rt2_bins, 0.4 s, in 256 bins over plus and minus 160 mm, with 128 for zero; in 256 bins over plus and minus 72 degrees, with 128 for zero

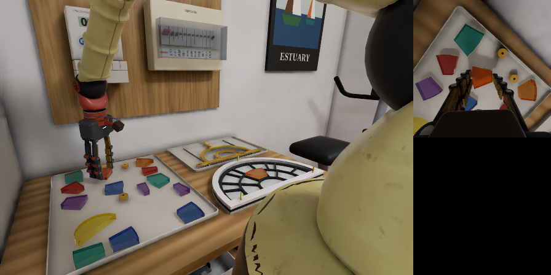R 767 -71 46, 11 -5 -99, 37 -93 9, 52. Base. Camera 92 251 361, 57 -76 -30, -80 -60 0

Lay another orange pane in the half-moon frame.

0 73 115 147 128 128 116 164 128 128 128
